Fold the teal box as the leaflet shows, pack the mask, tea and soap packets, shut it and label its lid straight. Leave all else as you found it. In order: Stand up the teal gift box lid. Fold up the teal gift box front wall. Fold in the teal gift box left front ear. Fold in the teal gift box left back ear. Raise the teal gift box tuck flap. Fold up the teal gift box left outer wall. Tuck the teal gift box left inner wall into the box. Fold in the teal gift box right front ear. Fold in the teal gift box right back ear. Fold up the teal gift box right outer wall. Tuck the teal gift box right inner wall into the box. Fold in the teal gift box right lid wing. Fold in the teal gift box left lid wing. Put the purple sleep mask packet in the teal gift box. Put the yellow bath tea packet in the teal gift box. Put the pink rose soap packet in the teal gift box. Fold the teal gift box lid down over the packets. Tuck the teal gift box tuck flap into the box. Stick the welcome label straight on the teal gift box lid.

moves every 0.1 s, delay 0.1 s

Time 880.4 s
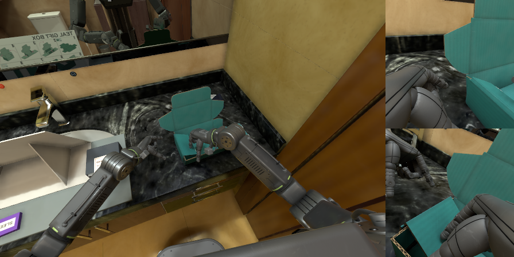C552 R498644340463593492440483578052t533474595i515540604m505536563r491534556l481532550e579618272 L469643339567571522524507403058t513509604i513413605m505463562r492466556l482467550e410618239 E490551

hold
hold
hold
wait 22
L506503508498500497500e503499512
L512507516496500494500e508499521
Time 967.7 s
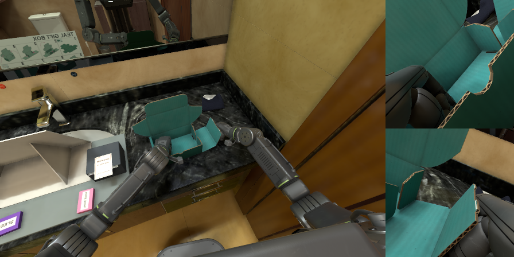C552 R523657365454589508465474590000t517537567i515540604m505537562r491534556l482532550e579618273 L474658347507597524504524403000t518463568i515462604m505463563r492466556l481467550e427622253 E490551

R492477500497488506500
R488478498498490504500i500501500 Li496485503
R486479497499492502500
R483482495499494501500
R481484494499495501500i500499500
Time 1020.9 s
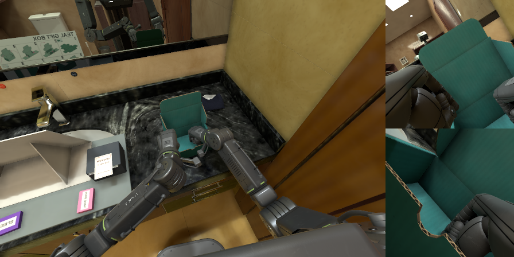C552 R498658358479597516438474574000t518537567i514541605m505537562r491534556l482532550e560624271 L483627339504581558527555421000t518463568i514459605m505463563r492466556l481467550e431625248 E490551

Li500502500
Li500501500
hold
L498502503i500499500
hold
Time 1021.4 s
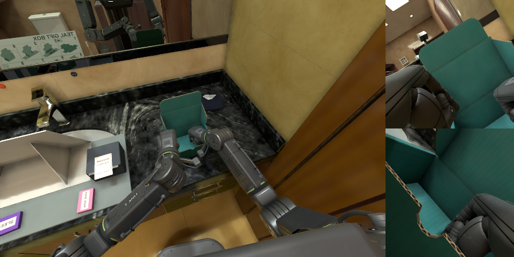C552 R498658357479597516438474574000t518537567i514541605m505537562r491534556l482532550e560624271 L483627339504581558527555421000t518463568i515460604m505463563r492466556l481467550e431625248 E490551

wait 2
Li500499500
hold
Li500499500
R500507501 L498501496501499501500i500499500e502503492
R500499500 L494499483502498504500e507507475
R500489498 L485498474504497506500i500499500e506510459
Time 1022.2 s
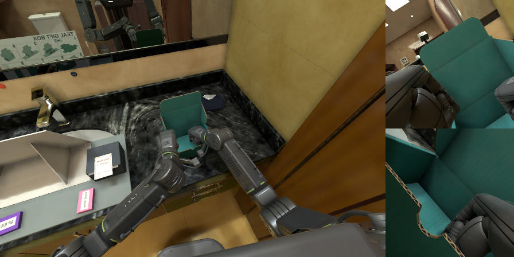C552 R498657357479597516438475574000t518537567i514541605m505537562r491534556l482532550e560624271 L482627338503581559527556422000t518464568i515463604m505463563r492466556l481467550e431625247 E490551

R501478495500501500500i497513502 L469497472504498507500e491505456
R502466490502501501500i499502500 L453498476504498506500i500499500e470497462
R504460484502502501500i501494499 L441499481504499506500e453488468
R506458482503502502500i501492498 L434500485504499506500e445481472
R510458480504503502500i501494498 L431501488504500506500e442476473
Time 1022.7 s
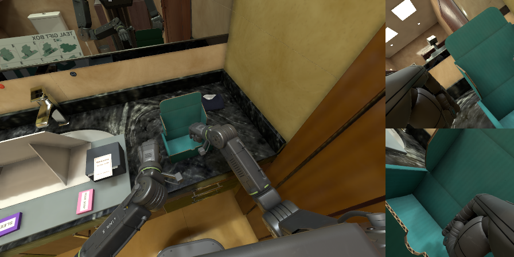C552 R499647353479596517439474575000t518538567i514545606m505537562r491534556l482532550e561625268 L465627328495577563524562425000t518464568i515463603m505463563r492466556l481467550e424626230 E490551

R516459477505505503500 L430501489504500506500e443471473
R523461473507507504500 L430500490504500506500e446466472
R532465475509510504500i500498500 L430500489504499506500e451462473
R541472482510513504500 L430501489504499506500
R549480492511517504500 L441500490503500505500
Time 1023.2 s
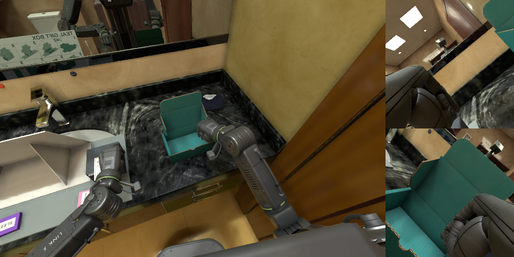C552 R508630344477593528448464577000t518538567i514540604m505537562r491534556l482532550e567626258 L435627323488573567518568429000t518464568i515463603m505463563r492466556l481467550e400613218 E490551

R555485502512521503500i500501500 L463500494502500504500
R550491506511520502500
R534495506 L496500499500499501500
R517498503504506500500i500499500
hold
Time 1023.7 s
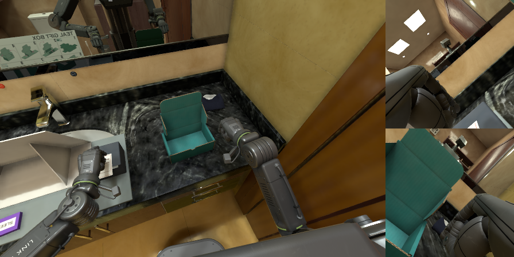C552 R527624345482587546469451581000t518538567i515540604m505537562r491534556l482532550e571627244 L422627322486571569515570431000t518464568i515463603m505463563r492466556l481467550e391603212 E490551

R501500499501501500500
R500500499i500501500
Ri500501500
R501500499
hold
Ri500501500 L501499499
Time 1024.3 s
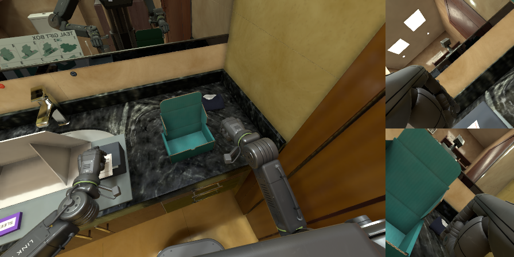C552 R528624346483587547470450581000t518537567i515539604m505537562r491534556l482532550e570627243 L422627322485571569515570431000t518464568i515463603m505463563r492466556l481467550e391603212 E490551

R501499498 L502499497
Ri500501500
R501499498i500501500 L501499497
R501499498
Ri500501500
hold
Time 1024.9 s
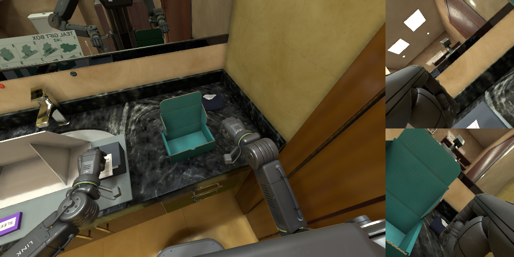C552 R528624345483587547470450581000t518537567i515538604m505537562r491534556l482532550e570627243 L422627321485571569515570431000t518464568i515463603m505463563r492466556l481467550e391603212 E490551

hold
R501498499i500501500 L501498499
R501493499i499502501e498494499 L501492499e499492501
R501484499e498485499 L501484499e499483501
R501476499e498477500 L501476499e499476500
R500472499e499474500 L501472499e500473500
R500474499e499473500 L501474499e501474500
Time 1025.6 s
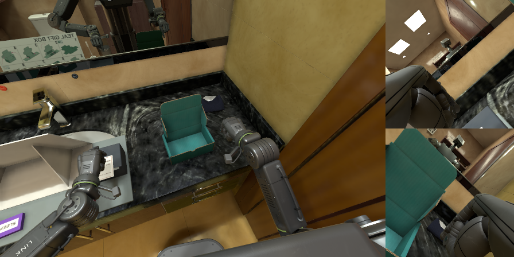C552 R528624345483587547470450581000t518537567i515539604m505537562r491534556l482532550e570627243 L423627321485571569515570431000t518464568i515463603m505463563r492466556l481467550e391603212 E490551

R500481499e500479499 L500481499e501480500
hold
R501497499
L501498499
hold
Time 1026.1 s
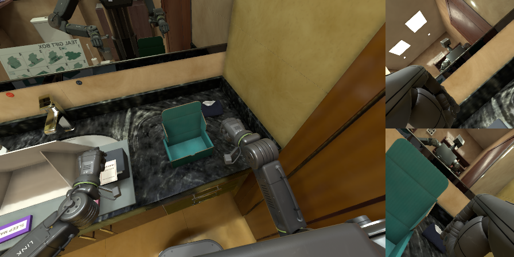C552 R528624345483587547470450581000t518537567i515539604m505537562r491534556l482532550e570627243 L423627321485571569515570431000t518464568i515463603m505463563r492466556l481467550e391603212 E490551

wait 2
B500501501
B499505503
B498511505
B497517508
L497500498 B496524512
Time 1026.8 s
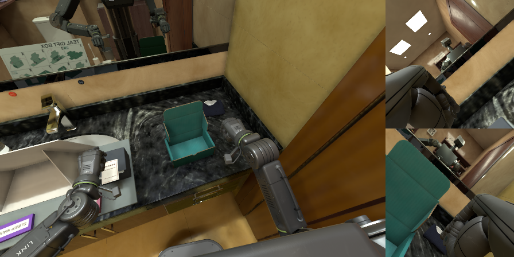C552 R527624345483587547470450581000t518537567i515539604m505537562r491534556l482532550e569627242 L422627321485571569515570430000t518464568i515463603m505463563r492466556l481467550e390603211 E490551

B495530515
B494535517
B493540520
B491544523
B490549525
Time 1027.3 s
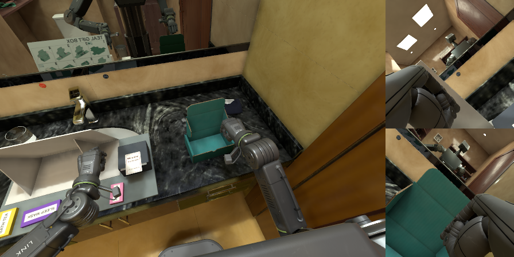C552 R528624345483587547470450581000t518537567i515539604m505537562r491534556l482532550e570627242 L422627321485571569515570430000t518464568i515463603m505463563r492466556l481467550e391603211 E490551

B490553527
B490557529
B488560530
B488563531
B487565533
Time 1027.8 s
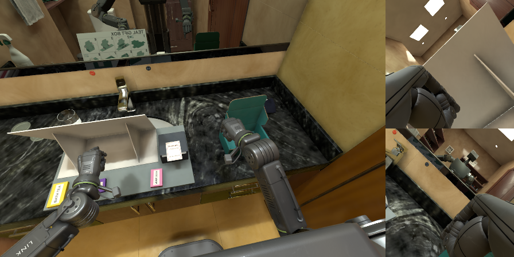C552 R528624345483587547470450581000t518537567i515539604m505537562r491534556l482532550e570627242 L422627321485571569515570430000t518464568i515463603m505463563r492466556l481467550e391603211 E490551

B487566534
B487567534
B487568534
B486568534
B487567534
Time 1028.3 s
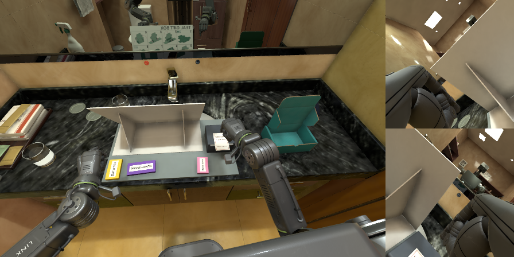C552 R528624345483587547470450581000t518537567i515539604m505537562r491534556l482532550e570627243 L423627321485571569515570431000t518464568i515463603m505463563r492466556l481467550e391603212 E490551

B487565533
B488563532
B488561531
B489559530
B489555528
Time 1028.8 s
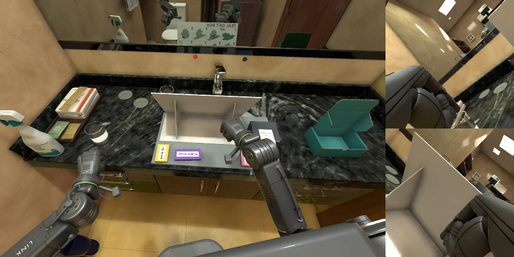C552 R528624345483587547470450581000t518537567i515539604m505537562r491534556l482532550e570627243 L423627321485571569515570431000t518464568i515463603m505463563r492466556l481467550e391603212 E490551

B490551526
B491547523
B492542521
B493537519
B495532516
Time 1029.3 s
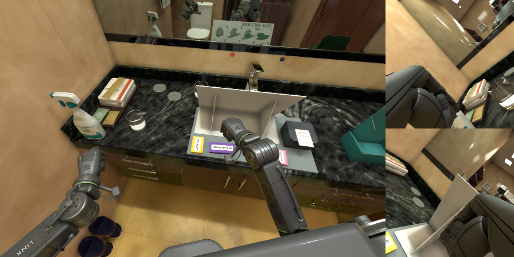C552 R528624345483587547470450581000t518537567i515539604m505537562r491534556l482532550e571627243 L423627321485571569515570431000t518464568i515463603m505463563r492466556l481467550e392603212 E490551

B496526513
B496520510
B497514507
B499508504
hold
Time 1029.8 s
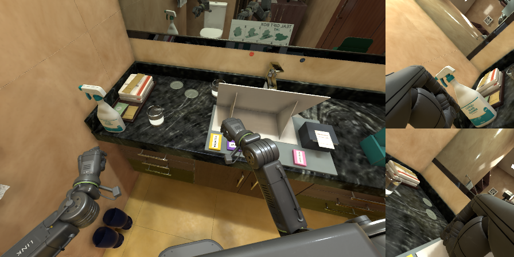C552 R528624345483587547470450581000t518537567i515539604m505537562r491534556l482532550e571627243 L423627321485571569515570431000t518464568i515463603m505463563r492466556l481467550e392603212 E490551

hold
hold
hold
hold
hold
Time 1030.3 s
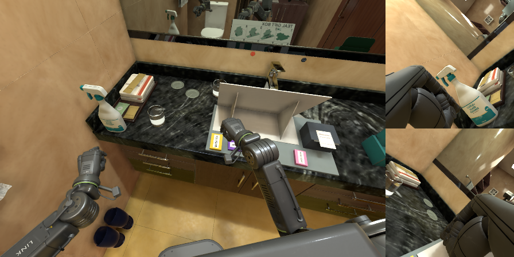C552 R528624345483587547470450581000t518537567i515539604m505537562r491534556l482532550e570627243 L422627321485571569515570431000t518464568i515463603m505463563r492466556l481467550e391603212 E490551

E487498
E459494
E425489
E396485
E380483
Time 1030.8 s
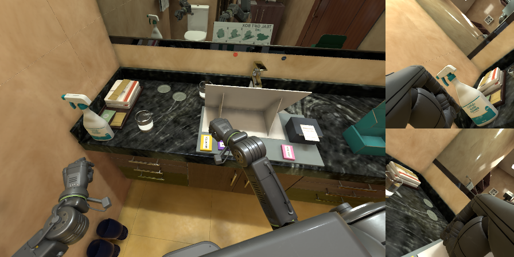C551 R512625348477587544459450576000t518537567i515539604m505537562r491534556l482532550e568627252 L411628309476571566525570433000t518464568i515463603m505463563r492466556l481467550e395603197 E482550

E382484
E402486
E436491
hold
hold
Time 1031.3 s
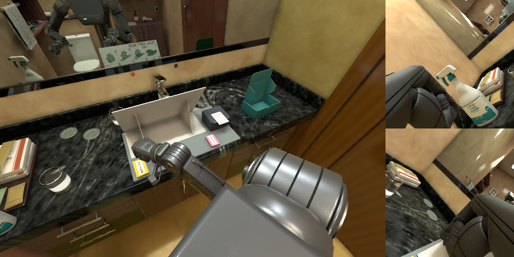C546 R447626335457587525425450543000t518537567i515539604m505537562r491534556l482532550e545629284 L382629248444571543557570457000t518464568i515463603m505463563r492466556l481467550e428605145 E450545

hold
hold
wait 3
Rt500500504i499506502m500500503
Rt498496521i499517504m499500514r500498507l500499502
Rt496478535i498535503m498515533r499506529l500499517
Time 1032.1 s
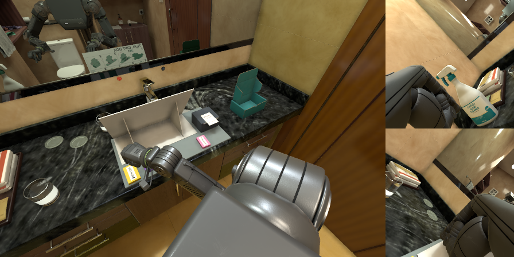C546 R442627332456587523423450539000t518537568i514540605m505537562r491534556l482532550e542629286 L381629243442571540559570460000t518464568i515463603m505463563r492466556l481467550e432605141 E447545

Rt495457532i501539500m498543539r498528544l498516537
Rt496457517i503531497m499547529r498550538l495546536
Rt499474503i503514497m500535511r499547519l493554519
Rt500488498i503509498m500517500l497538501
Rt500494499m500509499r500512498l500516495
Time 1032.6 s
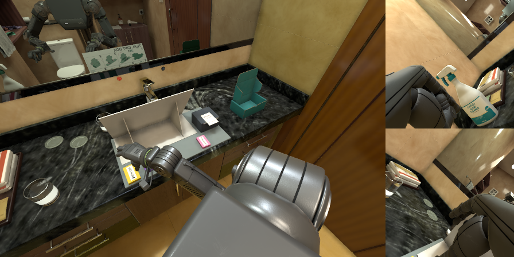C546 R442627332456587523423450539075t513495605i516584606m503580606r489575604l477569592e542629286 L381629243442571540559570460000t518464568i515463603m505463563r492466556l481467550e432605141 E447545

Rr500508499l501506497
hold
Rl500503499
Rl500502499
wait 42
R508512515497508496500t500505501i500497501m500499500r500498500l500499500
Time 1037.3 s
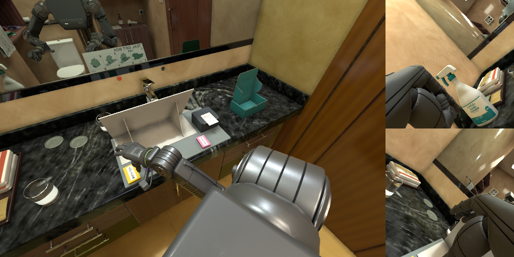C546 R442627332456587523423450539081t513489603i517589604m503589605r489590602l476588586e542629286 L381629243442571540559570460000t518464568i515463603m505463563r492466556l481467550e432605141 E447545

R515524531493516492500t500506501i500494501m500495500r500495500l500497502e493501501
R520533543491521490500e491500507
R521535547490523489500i500498500m500499500r500496500e487501508
R522536547490523488500i501500500m500498500l500498501e482501509
R521536545490523488500r500498500e485498517
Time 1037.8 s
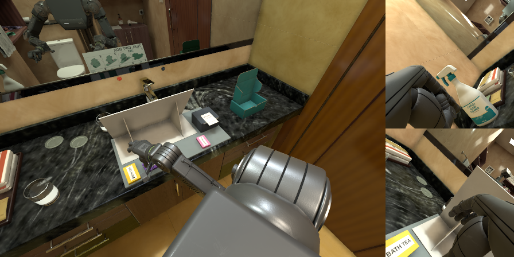C546 R448636344469593522428462558076t513495604i517583605m503585605r490585603l476585587e540629287 L381629243442571540559570460000t518464568i515463603m505463563r492466556l481467550e432605142 E447545

R518535538489520487500e485497521
R514534530488515487500
R508534520485509487500
R503532511485505487500i499500500
R501522504489502491500
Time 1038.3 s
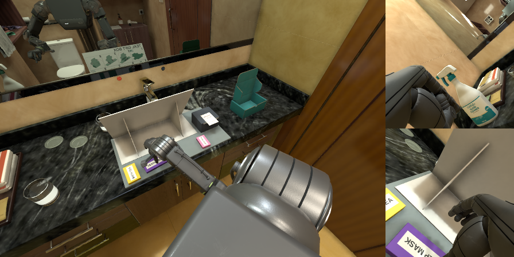C546 R455652359492599510442487580076t513495604i518583605m503584605r490584603l476584588e533628294 L381629243442571540558570459000t518464568i515463603m505463563r492466556l481467550e432605141 E447545

hold
R501503499
hold
hold
hold
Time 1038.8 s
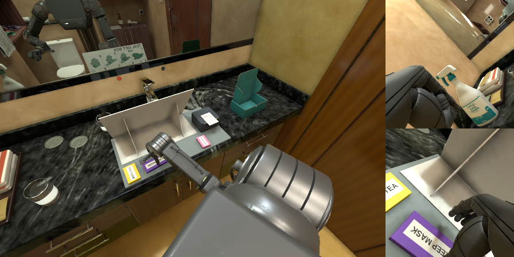C546 R455658360500600500442500582076t513495604i517583605m503584605r490584603l476584588e529628297 L381629243442571540558570460000t518464568i515463603m505463563r492466556l481467550e432605141 E447545

hold
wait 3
R500507500
R499515500
R498521500
R498522499
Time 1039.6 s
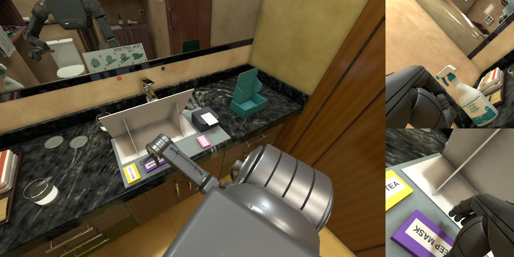C546 R455661360500600500442500582076t513495604i517583605m503584605r490584603l476584588e529628297 L381629243442571540559570460000t518464568i515463603m505463563r492466556l481467550e432605141 E447545

R499519499
R500516499
hold
hold
hold
